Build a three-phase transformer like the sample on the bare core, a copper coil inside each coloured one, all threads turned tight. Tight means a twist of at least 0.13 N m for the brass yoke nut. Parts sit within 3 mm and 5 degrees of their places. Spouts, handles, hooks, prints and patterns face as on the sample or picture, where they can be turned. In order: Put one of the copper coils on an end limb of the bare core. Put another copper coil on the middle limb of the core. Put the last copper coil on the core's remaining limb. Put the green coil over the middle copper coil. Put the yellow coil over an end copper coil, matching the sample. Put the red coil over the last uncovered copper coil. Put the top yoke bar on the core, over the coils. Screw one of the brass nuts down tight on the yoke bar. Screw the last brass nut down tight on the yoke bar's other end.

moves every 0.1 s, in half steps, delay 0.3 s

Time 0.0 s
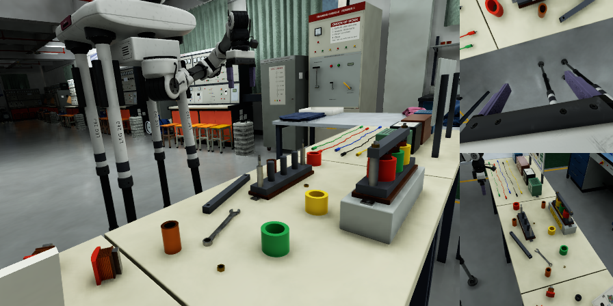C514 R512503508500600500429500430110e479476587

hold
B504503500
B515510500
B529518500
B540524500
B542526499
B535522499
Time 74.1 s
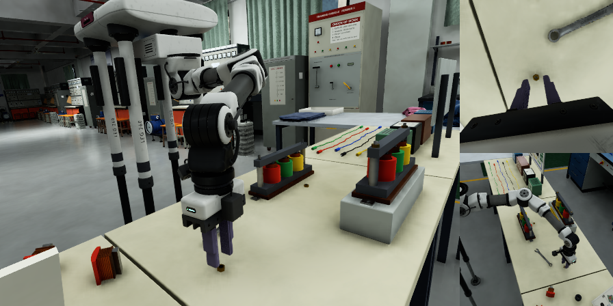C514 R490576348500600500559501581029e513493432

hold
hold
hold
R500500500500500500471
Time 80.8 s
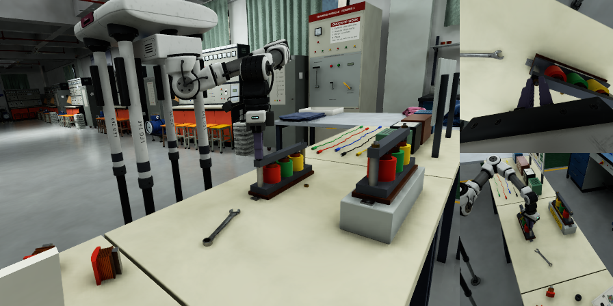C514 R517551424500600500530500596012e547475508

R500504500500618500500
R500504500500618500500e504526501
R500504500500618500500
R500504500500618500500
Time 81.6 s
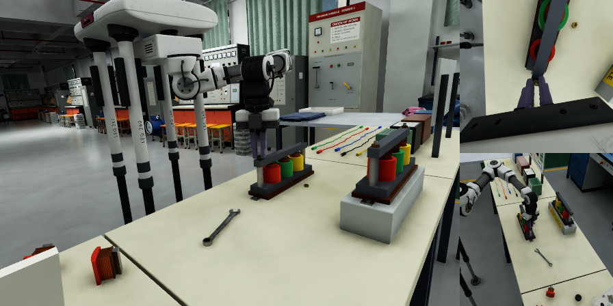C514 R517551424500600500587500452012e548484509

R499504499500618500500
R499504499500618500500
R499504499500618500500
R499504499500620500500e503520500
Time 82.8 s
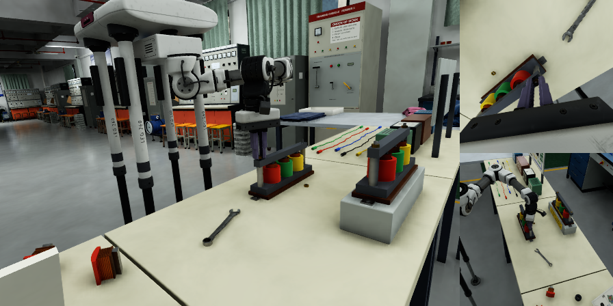C514 R517551424500600500401500487012e549491509

hold
hold
R500502500500500500510
R500502500500500500508
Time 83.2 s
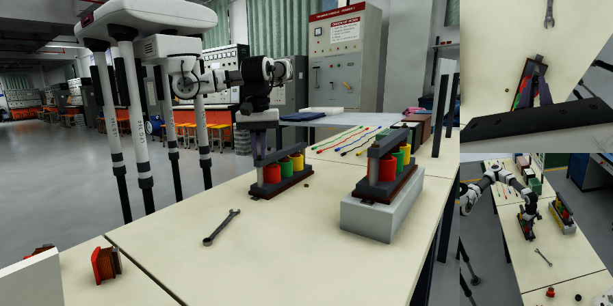C514 R517551424500600500402500519012e549492509

hold
hold
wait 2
R500500500500492500500
R500500500500454500500
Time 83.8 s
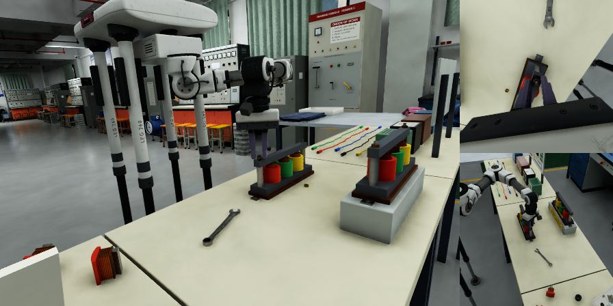C514 R517551424500600500402500519020e549492509

R500500500500414500500e500500500
R500500500500392500500
R500500500500388500500
R500500500500388500500
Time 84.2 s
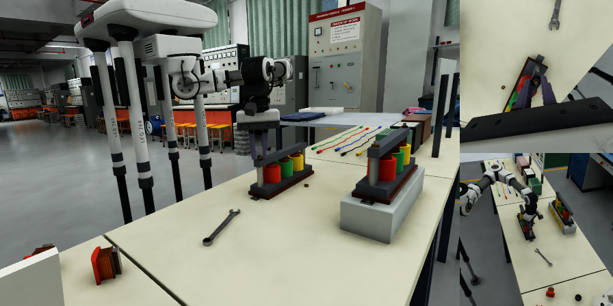C514 R517551424500600500401500489020e549492509

R500500500500388500500
R500500500500386500500
R500500500500386500500
R500500500500386500500
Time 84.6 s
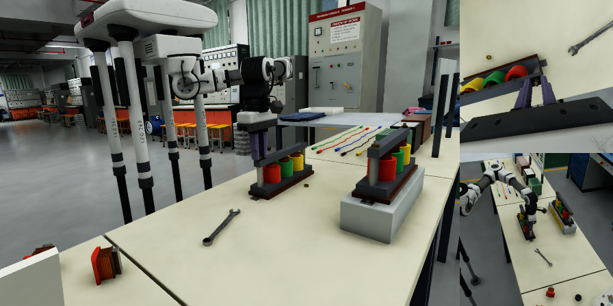C514 R517551424500600500439500421020e549490509

R500498500500388500500
R499498501500388500500e500496503
R499500501499386501500
R500502500499386501500
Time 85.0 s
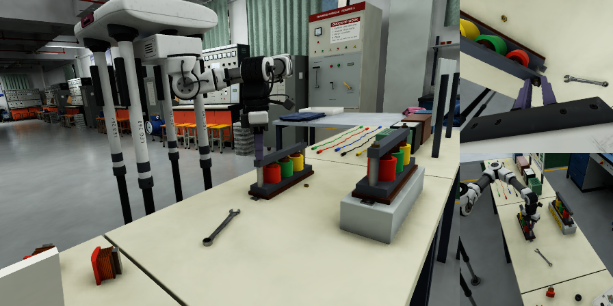C514 R517551424500600500515500401020e549487509

R500500500500386500500
R500500500500388500500
R500500500500388500500
R500500500500386500500
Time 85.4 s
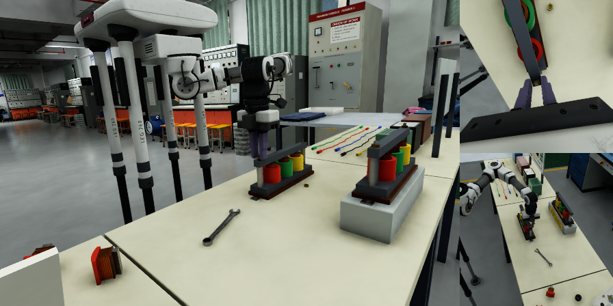C514 R517551424500600500582500442020e548485509

R500498500500386500500
R500498500500388500500
R500500500500388500500
R500500500500386500500
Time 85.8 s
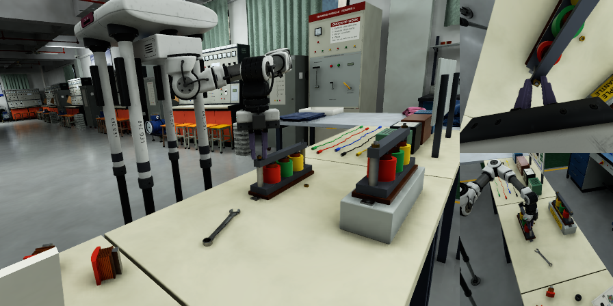C514 R517551424500600500598500519020e548481509

R500500500500386500500
R500500500500388500500
R500500500500388500500
R500500500500386500500e496484499
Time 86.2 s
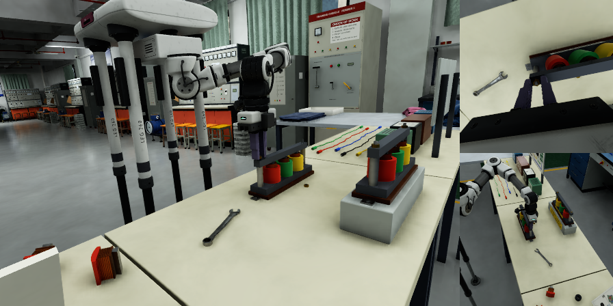C514 R517551424500600500554500584020e547477508

R499500499500394500500
R500500500500432500500
R500500500500472500500
R500500500
